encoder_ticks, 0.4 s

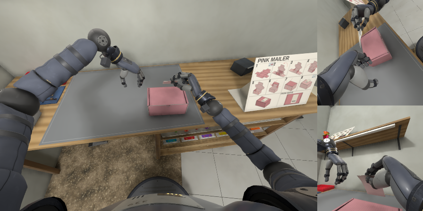R joints 17 37 -29 106 -9 12 86, 568 -96 208, 46 86 -24, 57 -7 82, 0, tips 15 40 123, 23 52 125, 6 51 125, -10 43 56, -22 42 51. L joints 78 33 -67 83 93 -80 -32, 572 106 188, -3 13 -99, -18 97 14, 51, tips 15 -14 124, 21 -80 125, 4 -80 125, -12 -80 121, -28 -82 109. Torso joints 632. Base. Head -3 52. Camera 126 -4 577, 62 -3 -78, -5 -100 0
2238,2474,1720,3252,1941,2180,3022,0,15,40,123,23,52,125,6,51,125,-10,43,56,-22,42,51,2932,2424,1290,2995,3109,1135,1682,51,15,-14,124,21,-80,125,4,-80,125,-12,-80,121,-28,-82,109,632,0,0,2048,2018,2635

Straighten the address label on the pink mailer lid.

2239,2475,1720,3249,1942,2183,3024,0,14,47,120,22,49,124,6,47,122,-11,43,56,-22,42,51,2935,2395,1282,2953,3117,1127,1629,51,15,-13,125,21,-80,125,4,-80,125,-12,-80,121,-28,-82,109,632,0,0,2048,2019,2635
